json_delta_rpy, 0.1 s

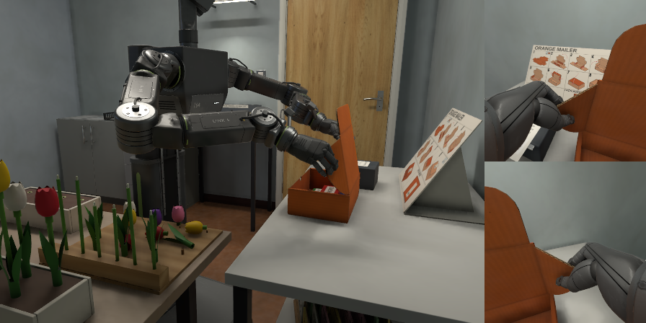R 609 -174 209, 45 59 -67, 86 -48 15, 0, tips 12 31 105, 17 41 105, 4 42 104, -10 42 103, -23 40 92. L 580 124 208, 55 -48 -68, -75 -64 -16, 0, tips 13 -31 105, 18 -42 105, 4 -42 104, -11 -42 102, -23 -40 92. Base. Camera 819 -1019 413, -47 85 -23, 88 48 0

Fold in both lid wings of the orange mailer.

{"right": {"position": {"x": -2.4, "y": 0.3, "z": -1.1}, "rotation": {"roll": 0.9, "pitch": -0.9, "yaw": -1.5}}, "left": {"position": {"x": -1.2, "y": -1.5, "z": -0.1}, "rotation": {"roll": -0.8, "pitch": -1.2, "yaw": 1.4}}}
